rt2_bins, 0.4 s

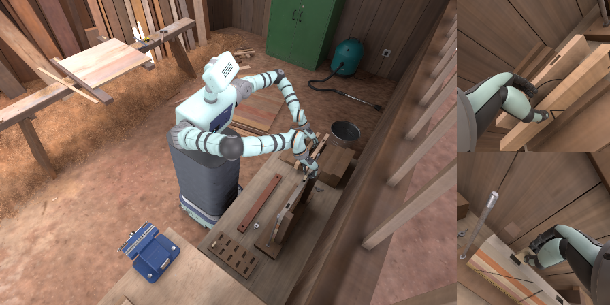R 611 5 339, 2 -1 -100, 100 0 2, 6, tips 12 30 104, 18 48 105, 4 48 106. L 499 385 120, 12 0 -99, -99 0 -12, 40, tips 13 -13 105, 18 -66 105, 3 -66 105. Base. Camera 710 -736 1286, -38 51 -77, 80 60 0

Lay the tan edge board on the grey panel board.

0 128 130 121 120 119 125 255 128 128 128 128 128 128 128 128 128 128 127 106 128 128 128 127 128 128 128 128 128 128 128 128 128 128 128 128
